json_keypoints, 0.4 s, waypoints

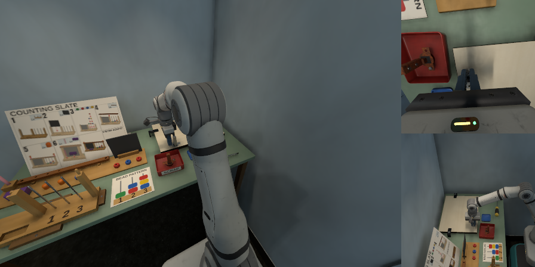R 591 27 53, 0 0 -100, 100 1 0, 7. Base. Camera 3 113 515, 74 -34 -58, -42 -91 0
{"arm": {"points": [591.3, 27.3, 173.4, 577.3, 27.1, 53.4, 604.7, 27.3, 53.3]}, "base": [0.0, 0.0, 0.000]}

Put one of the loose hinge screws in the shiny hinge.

{"arm": {"points": [590.4, 27.5, 171.2, 580.0, 27.1, 51.2, 600.0, 27.3, 51.1]}, "base": [0.1, 0.0, 0.000]}
